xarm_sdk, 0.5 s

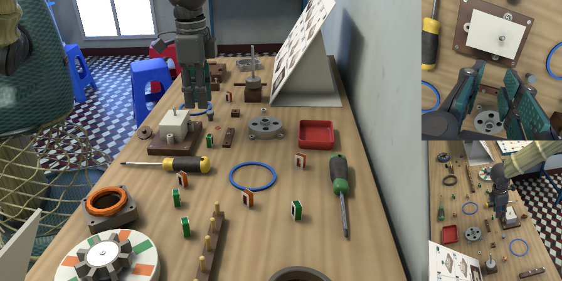R 625 -610 109, -1 1 -100, 35 94 1, 30. Camera 562 -1341 423, 10 86 -51, 98 -16 -8
arm.set_servo_cartesian([624.9, -610.5, 108.6, 179.7, -0.5, 159.7])
arm.set_gripper_position(229)

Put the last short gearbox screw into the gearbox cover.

arm.set_servo_cartesian([702.3, -639.1, 74.9, 179.7, -0.1, 159.6])
